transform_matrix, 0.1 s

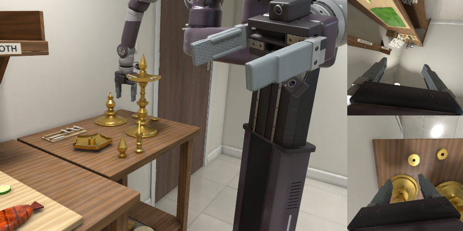R 256 -585 110, -2 -15 -99, -77 63 -8, 69. L 293 428 377, 94 13 -31, -18 98 -13, 94. Base. Camera 447 713 403, -31 -91 -28, -95 30 5
right matrix: -0.632 -0.775 -0.017 0.256 -0.765 0.627 -0.146 -0.585 0.124 -0.079 -0.989 0.110; gripper: 0.069
left matrix: -0.285 -0.176 0.942 0.293 -0.172 0.976 0.130 0.428 -0.943 -0.125 -0.308 0.377; gripper: 0.094
base: 0.000 0.000 0.000

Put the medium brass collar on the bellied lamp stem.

right matrix: -0.350 -0.936 -0.033 0.223 -0.912 0.349 -0.216 -0.601 0.214 -0.046 -0.976 0.087
left matrix: -0.285 -0.176 0.942 0.293 -0.174 0.976 0.130 0.428 -0.942 -0.127 -0.309 0.377
